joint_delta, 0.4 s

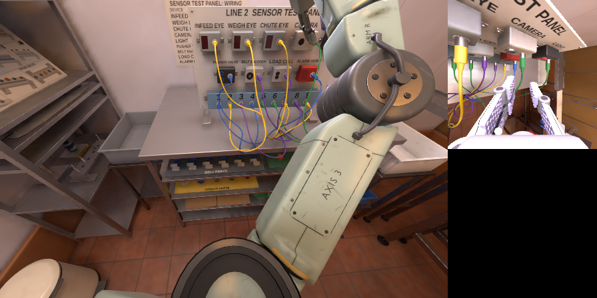R joints 38 124 -67 56 63 -112 -12, 838 -162 1249, 41 -54 -74, 19 -74 65, 29. Torso joints 581. Base. Head 10 45. Camera 236 14 1313, 70 12 -71, 17 -99 0

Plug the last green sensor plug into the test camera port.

R525501519529509484506500 E500500
